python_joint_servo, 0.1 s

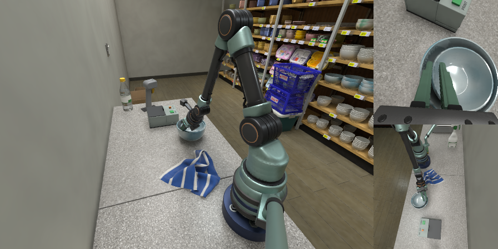R joints 32 26 135 -23 172, 380 -241 63, 56 -36 -75, -44 -89 10, 12. Camera 23 381 529, 41 -75 -52, -88 -48 0
arm.servo_j([0.565, 0.461, 2.354, -0.400, 2.997])
arm.gripper.move(0.012)

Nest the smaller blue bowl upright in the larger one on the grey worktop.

arm.servo_j([0.567, 0.390, 2.386, -0.360, 2.994])
arm.gripper.move(0.013)
